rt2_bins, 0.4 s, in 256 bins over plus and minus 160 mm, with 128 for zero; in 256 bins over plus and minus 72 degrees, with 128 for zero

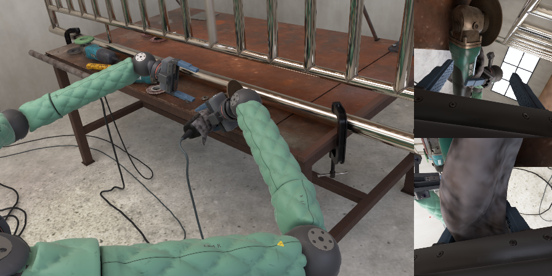R 834 142 47, -1 87 -50, 12 -50 -86, 64. L 894 257 115, 23 -94 -23, 12 -21 97, 100. Camera 81 -756 678, 55 66 -51, 72 -68 -11

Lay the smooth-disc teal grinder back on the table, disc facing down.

0 128 129 136 150 137 120 129 130 114 126 126 127 128 22
